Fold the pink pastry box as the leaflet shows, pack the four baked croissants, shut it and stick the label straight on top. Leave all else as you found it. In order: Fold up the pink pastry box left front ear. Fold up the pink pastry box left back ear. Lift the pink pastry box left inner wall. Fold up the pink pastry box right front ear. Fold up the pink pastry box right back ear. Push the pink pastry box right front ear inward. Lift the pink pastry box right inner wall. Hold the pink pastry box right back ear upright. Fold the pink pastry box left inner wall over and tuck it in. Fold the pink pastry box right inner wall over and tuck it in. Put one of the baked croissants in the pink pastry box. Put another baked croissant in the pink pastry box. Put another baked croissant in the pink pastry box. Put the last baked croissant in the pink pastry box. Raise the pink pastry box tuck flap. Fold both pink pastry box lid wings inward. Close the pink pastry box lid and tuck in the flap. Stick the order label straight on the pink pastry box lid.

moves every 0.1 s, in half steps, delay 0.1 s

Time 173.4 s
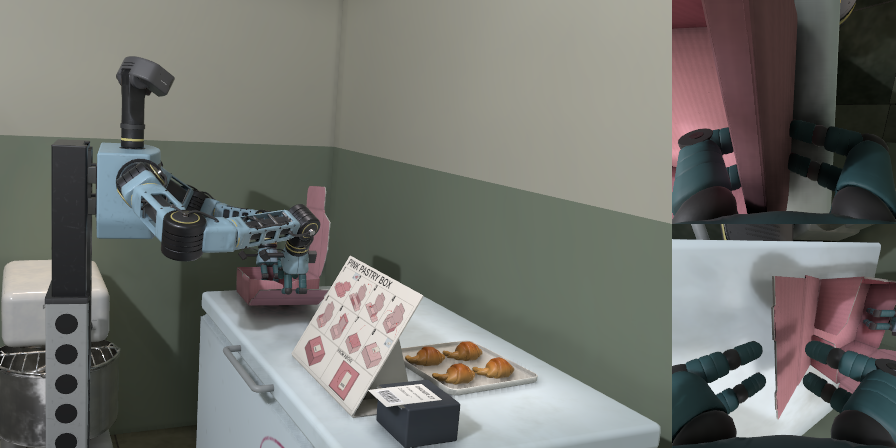C509 R475614709486586549477449583037t518473611i519527611m481527611r481474611e419569642 L455641800509595469475532591003t519510605i519490605m481490605r481510605e385587857

R508606470525500507500e493528505
R495582513
R485540548508500501500
R482494564500502500500
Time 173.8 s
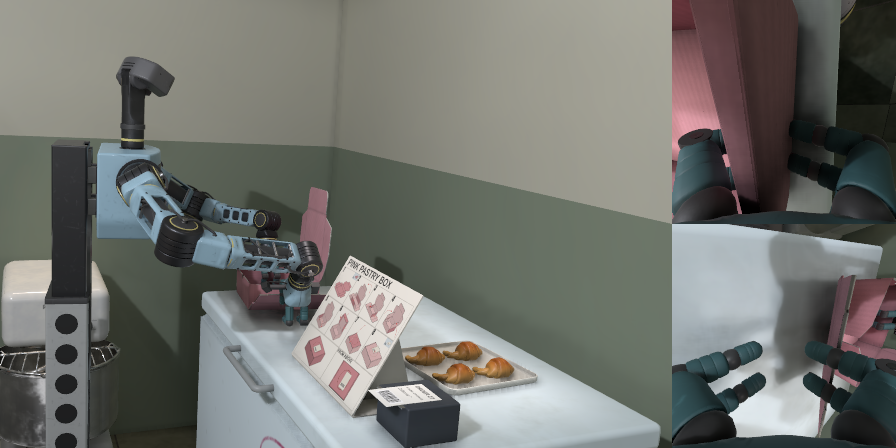C509 R476629705483578560479437575036t518473611i519526610m481527611r481474611e416573641 L455641800509595469476532592004t519510605i519490607m481489606r481510605e385587857

R481466570496502498500i500501501
R481454573493500497500
R485446568493500497500i500501501
R489450567490500497500
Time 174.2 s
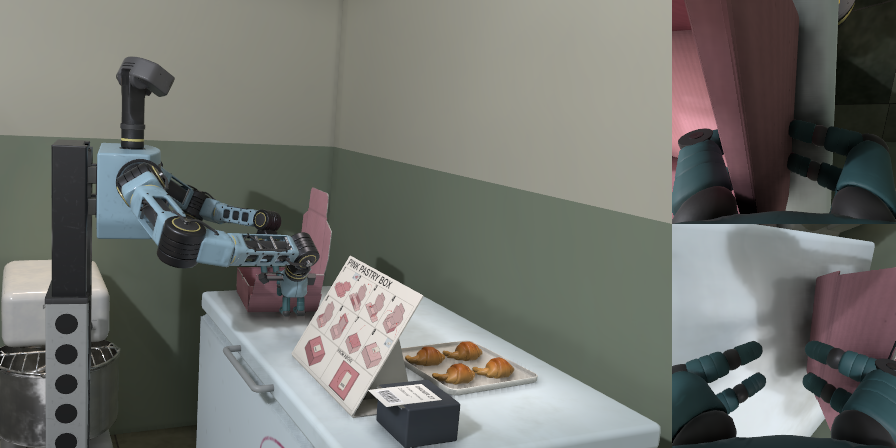C509 R473624715484579559479439576037t518473611i519527611m481526611r481474611e417573642 L455641800509595469476532592004t519510605i519490606m481489606r481510605e385587857

R492456572487500495500
R494466578482500496500
R495474582481500494500
R496486584478500494500
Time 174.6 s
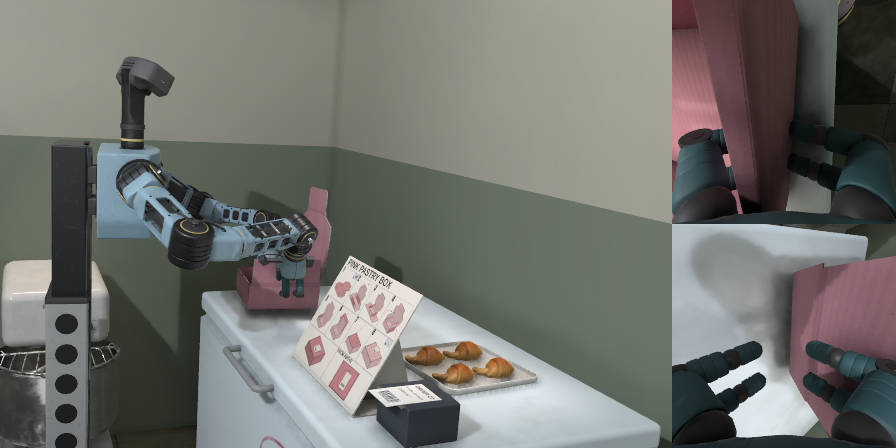C509 R472617728486585551477447581037t518473611i519527611m481527611r481474611e424575648 L455641800509595469476532592004t519510605i519490606m481490606r481510605e385587858

R497496586477500492500
R495512582474500491500
R490526576473500493500
R489540560467500492500
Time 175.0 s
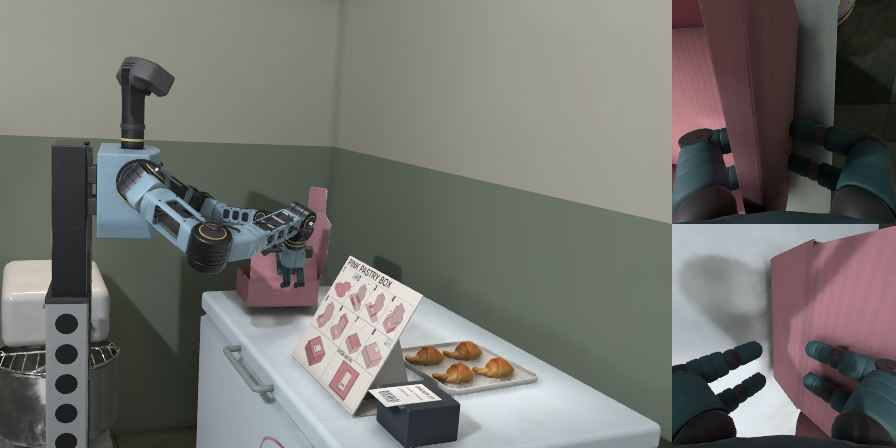C509 R472618740489591541475458587037t518473611i519526611m481526610r481474611e430578656 L455641801509595469476532591003t519510605i519490606m481490606r481510605e385587858

R488548548465500488500m500503502
R490540534471500491500i500506503m500507504 Li500513491r500486489
R494524519i500506503m500507504
Ri500506503m500507504
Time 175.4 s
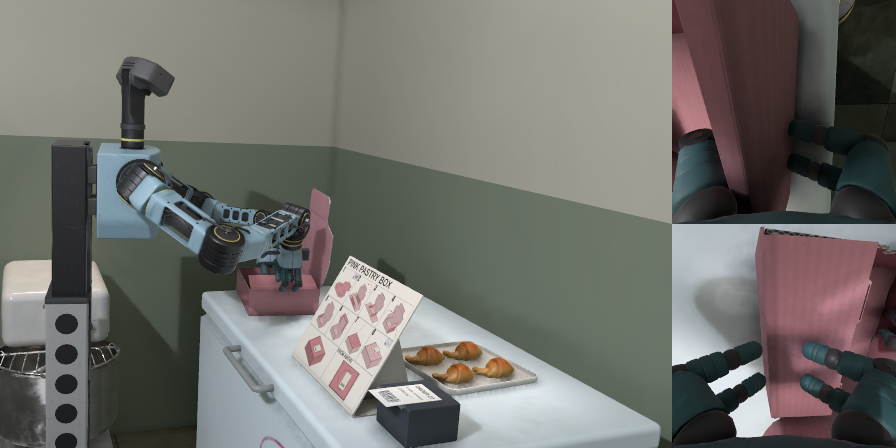C509 R470624746493597525474474593035t518473611i519524610m481524610r481474611e436580666 L455641800509595469475532592004t519510605i519490607m481489607r481510605e385587858

hold
Ri500504502
Ri500503501
R498504501497500500500t501503498i500499499m500499499r500502498
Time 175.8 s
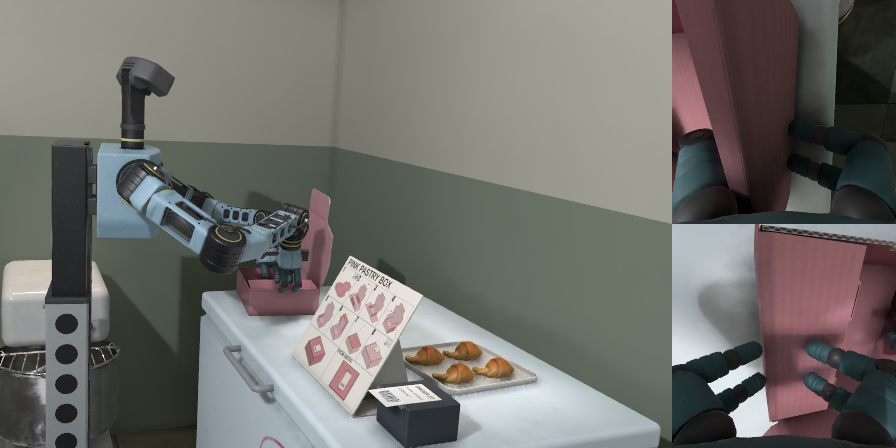C509 R470624747494597523474476593038t518473611i519527612m481528612r481474611e436581668 L455641800509595470475532592004t519510605i519490607m481489607r481510605e385587857

R498518501489500498500i500498498m500498498 Li500514489m500513489
R499536498478500494500t500503499i500497498m500497498r500502498
R499554496470500492500t500499500i500497498m500497498r500499500
R499566496466500490500i500496499m500496499
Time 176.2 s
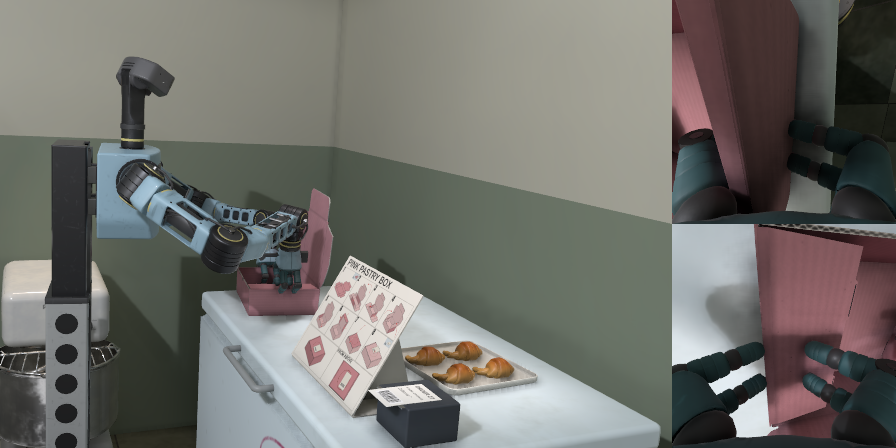C509 R470627746496599517474483595034t519476609i519526610m481526610r481475609e437581670 L455641800509595470475532592004t519510605i519490607m481489607r481510605e385587857

R501564494470500492500t500499500i500496500
R501560492475500493500t500503499i500497499m500497499r500505498
R503546483484500494500t500504498i500496499m500497498r500506497
R504532478
